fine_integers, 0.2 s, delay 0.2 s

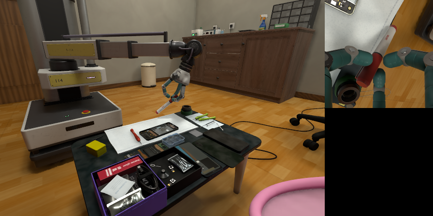R 596 374 373, -21 -35 -91, -98 5 21, 18, tips 0 -18 133, 13 8 131, -15 9 133. Camera 1163 -73 599, -77 54 -35, 58 82 0
59552,37430,37266,19148,-19477,1435,1782,0,-1800,13255,1295,764,13076,-1508,926,13264

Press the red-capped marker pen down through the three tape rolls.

59542,37431,42108,19082,-19408,1464,1409,0,-1549,13119,1278,766,13079,-1335,623,13108
